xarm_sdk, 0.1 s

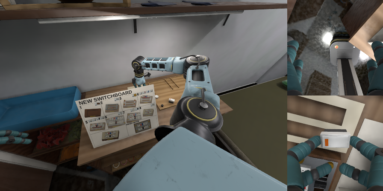R 437 -487 130, 1 0 -100, -93 37 -1, 41, tips 19 -28 132, 19 29 131, -19 14 109, -19 -13 109. L 522 142 271, 0 0 -100, 0 -100 0, 112, tips 19 66 131, 19 -66 131, -19 -66 131, -19 66 131. Base. Head -54 46. Camera 101 -67 627, 40 -57 -72, -81 -58 0
right.set_servo_cartesian([437.2, -486.6, 130.4, -179.3, 0.0, -111.6])
right.set_gripper_position(312)
right.move_thumb(19.5, -28.1, 131.6)
right.move_index(18.6, 29.0, 131.1)
right.move_middle(-18.6, 14.0, 108.7)
right.move_ring(-18.6, -13.3, 109.0)
left.set_servo_cartesian([522.4, 141.7, 271.4, -179.9, 0.1, 0.0])
left.set_gripper_position(850)
left.move_thumb(18.6, 66.1, 131.0)
left.move_index(18.6, -66.1, 131.0)
left.move_middle(-18.6, -66.1, 131.0)
left.move_ring(-18.6, 66.1, 131.0)
base.move(0.0, 0.0, 0.0)
head.move(-54.4, 45.8)

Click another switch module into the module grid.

right.set_servo_cartesian([486.5, -418.7, 132.3, -178.5, 0.7, -117.6])
right.set_gripper_position(197)
right.move_thumb(19.5, -23.9, 130.8)
right.move_index(18.6, 22.2, 130.0)
right.move_middle(-18.6, 14.0, 108.6)
left.set_servo_cartesian([522.3, 141.7, 271.2, -179.9, 0.1, 0.0])
head.move(-54.2, 45.8)
